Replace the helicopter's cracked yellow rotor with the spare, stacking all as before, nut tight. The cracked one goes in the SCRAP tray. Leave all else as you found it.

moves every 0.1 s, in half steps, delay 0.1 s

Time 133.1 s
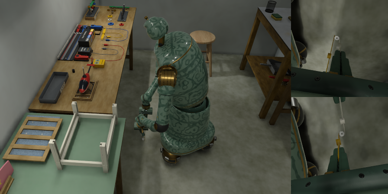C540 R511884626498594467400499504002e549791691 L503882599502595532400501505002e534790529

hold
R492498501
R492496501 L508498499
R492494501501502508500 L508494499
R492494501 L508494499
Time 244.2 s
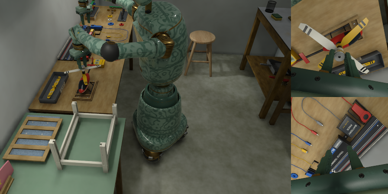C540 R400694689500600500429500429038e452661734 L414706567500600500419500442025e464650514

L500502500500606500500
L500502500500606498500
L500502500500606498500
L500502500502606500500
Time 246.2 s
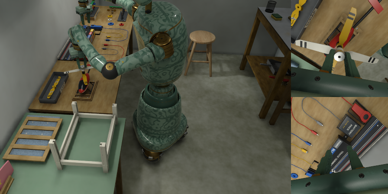C540 R400694689500600500429500429038e452661734 L414706567500600500591500541025e461679520

L502500500500450500500e501470484
L502500500500420502500
L500498500500396502500
L502496500500386502500
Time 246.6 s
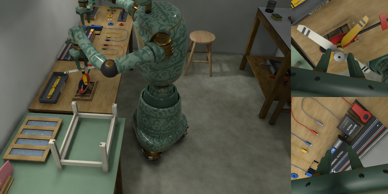C540 R400694689500600500429500429038e451661734 L414707568500600500554500584040e462672516

L502498500500386500500
L502498500500384500500
L500498500500384502500e504468494
L502498500500386502500
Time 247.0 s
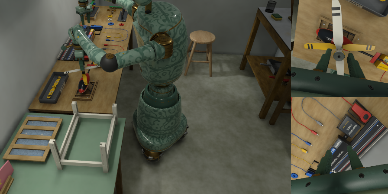C540 R400694689500600500429500429038e452661734 L413706567500600500468500595040e462663514

L502498500500386500500
L502498500500384500500
L502498500500384502500
L502498500500384502500
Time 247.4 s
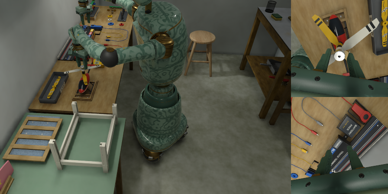C540 R400694689500600500429500429038e452661734 L414706567500600500406500534040e463654514

L502498500500384500500
L500498502500386500500
L500498500500386500500
L502498500500384500500
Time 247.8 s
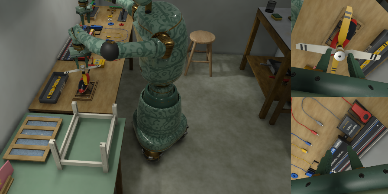C540 R400694689500600500429500429038e452661734 L413706567500600500414500449040e464646515

L502498500500384500500
L502498500500386502500
L502498500500384502500
L502498500500384500500
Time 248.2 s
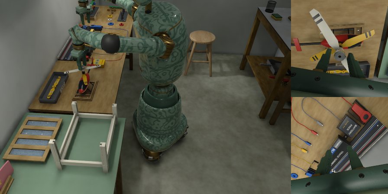C540 R400694689500600500429500429038e452661734 L413706567500600500487500401040e466637518

L502498502500384500500
L502498500498386500500e503470520
L502498500498394500500e505484508
L502498500500434500500
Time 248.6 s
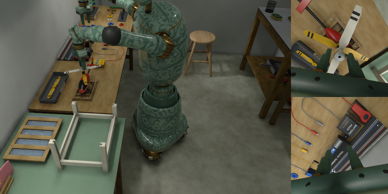C540 R400694689500600500429500429038e452661734 L414706567500600500567500426040e466631522

L500500500500478500500
hold
hold
L502498500500504500480
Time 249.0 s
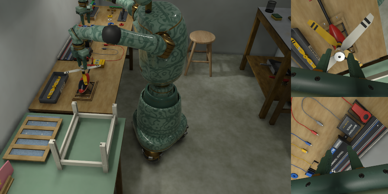C540 R400694689500600500429500429038e452661734 L413706567500600500574499433040e466631522

L502498500502524500500
L502498500502548500500
L502500500500576500500
L502500500500596500500
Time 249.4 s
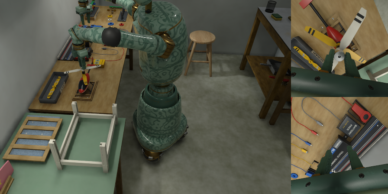C540 R400694689500600500429500429038e452661734 L414706567500600500545500411026e466635519

L500500500502604500493
L500502498502606500504
L500502498500606500500
L500502498500606500500
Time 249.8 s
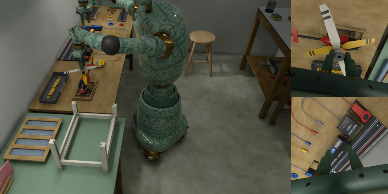C540 R400694689500600500429500429038e452661734 L414706567500600500467500406026e465643516

L500502498500606500500
L500502498500606500500
L500502498500606500500
L500502500500604498500
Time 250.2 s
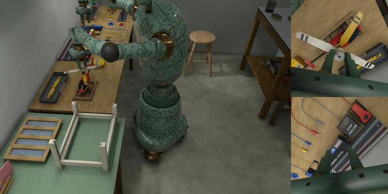C540 R400694689500600500429500429038e452661734 L414706567500600500408500460026e464651514

L500502500500604498500
L500502500500606500500
L500502500500608500500
L498502500500606500500
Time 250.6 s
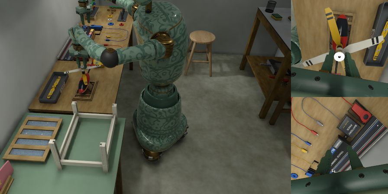C540 R400694689500600500429500429038e452661734 L413706567500600500408500539026e463659514

L498500500500606500500
L500502500500606500500
L500502500500606500500
L500500500500606500500
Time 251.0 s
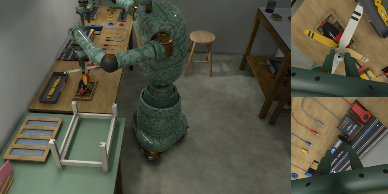C540 R400694689500600500429500429038e452661734 L413706567500600500466500594026e462667515

L500500500498606498500
L500502502498606500500
L500502502500606500500
L500502500500606500500
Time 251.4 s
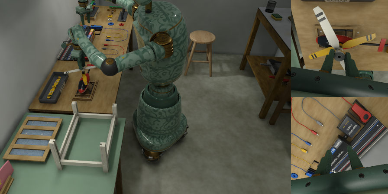C540 R400694689500600500429500429038e452661734 L413706567500600500545500589026e462673517

L500500500500606500500
L502500500498598500500
L502500500498562500500
L500500500
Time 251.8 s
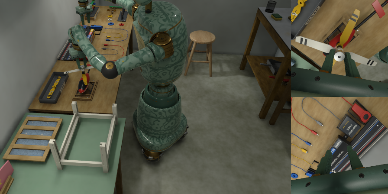C540 R400694689500600500429500429038e452661734 L413706567500600500591500542026e461678519

hold
hold
L500500500500476500514
L502500500500450500500e501468484
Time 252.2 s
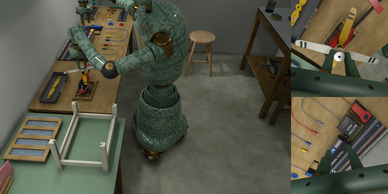C540 R400694689500600500429500429038e452661734 L413707567500600500588500547039e461678519

L502498500500420502500
L502498500500396502500
L502498500500386502500
L500498500500386502500
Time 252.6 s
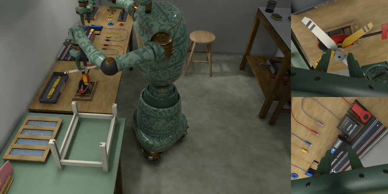C540 R400694689500600500429500429038e452661734 L413707567500600499534501594040e462668516

L502498500502386500500
L502498500502384500500e504470494
L502498500500384502500
L502500500500384502500
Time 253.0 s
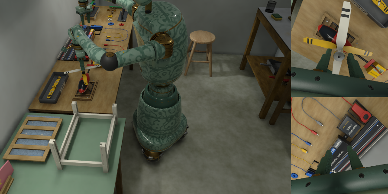C540 R400694689500600500429500429038e452661734 L413707567500600500448500585040e463660514

L502498500500384500500
L502498500500386500500
L502498500500386500500
L502498502500384500500
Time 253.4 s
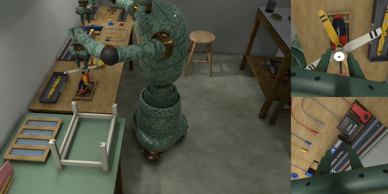C540 R400694689500600500429500429038e452661734 L413706567500600500401500513040e464652514

L502498502500384500500
L502498500500386502500
L502498500500384500500
L502498500500384500500
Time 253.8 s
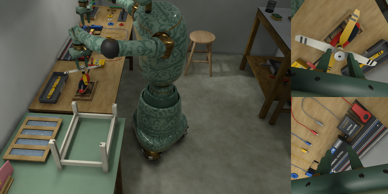C540 R400694689500600500429500429038e452661734 L413706567500600500428500431040e465643516

L500498500500384500500
L502498500500386500500
L502498500500386500500
L502498500498384500500
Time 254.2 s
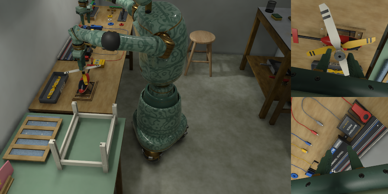C540 R400694689500600500429500429038e452661734 L413706567500600500509500400040e466635519

L502498500498384500500e503476516
L500498500500392502500e500494504
L500500500500434502500
L502498500500478500500
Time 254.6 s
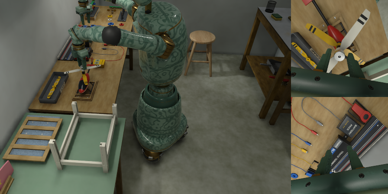C540 R400694689500600500429500429038e451661734 L413706567500600500573500432040e466631521

hold
hold
L500500500500506500480
L500498500500524500500
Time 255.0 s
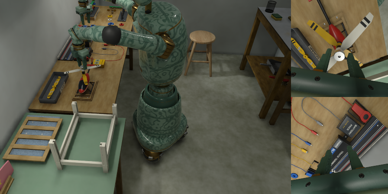C540 R400694689500600500429500429038e451661734 L413706567500600500573500432026e466631522

L500498500500548500500
L500498500500576500500
L502500500502596500493
L502502500502604500504
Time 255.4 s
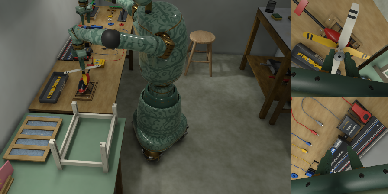C540 R400694689500600500429500429038e452661734 L413706567501600500527500404026e465637518

L500502500500604500500
L500502500500606500500
L500502500502606500500
L500504500502606500500
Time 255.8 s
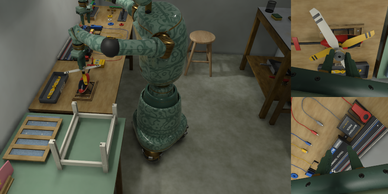C540 R400694689500600500429500429038e451661734 L413706567500600500448500414026e464646515

L500502500500606500500
L500502500500606500500
L500502500500606500500
L500502500500606500500
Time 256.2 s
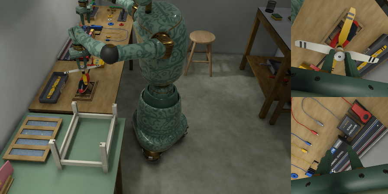C540 R400694689500600500429500429038e452661734 L413706567500600500402500479026e463654514

L500502500500606500500
L500502500500606500500
L500502500500606500500
L500502500500606500500
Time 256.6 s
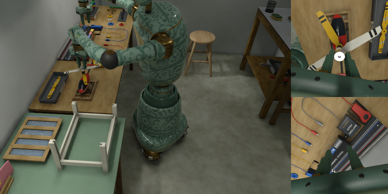C540 R400694689500600500429500429038e452661734 L413706567500600501418500557026e463661514

L502502500498606500500
L502500500498606500500
L500500500500606500500
L500500500500606498500
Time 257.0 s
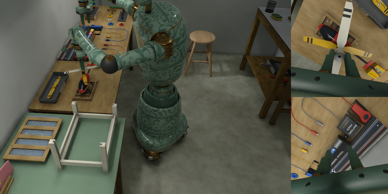C540 R400694689500600500429500429038e451661734 L413707567500600500486500599026e462669515

L500500500498606498500
L500502500498606500500
L502502500500606500500
L502502500500606500500
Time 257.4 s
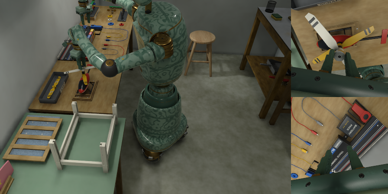C540 R400694689500600500429500429038e451661734 L413707567500600500563500578026e462676518

L500500500500598500500
L500500500500560500500
L500500500498522500500
hold
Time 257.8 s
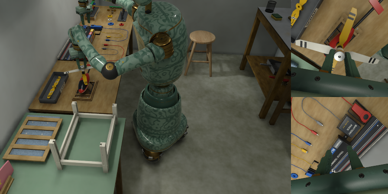C540 R400694689500600500429500429038e451661734 L413707567500600500592500540026e461679519

hold
L500500500500476500514
L502500500500448500500e503468486
L502500500500420502500
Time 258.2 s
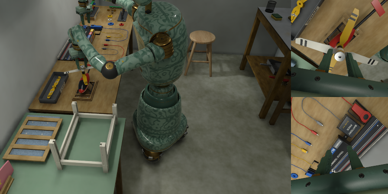C540 R400694689500600500429500429038e452661734 L413707567501600500582499557040e461676518

L502498500500400502500
L502498500500390500500
L500498500500388502500
L500498500500388502500
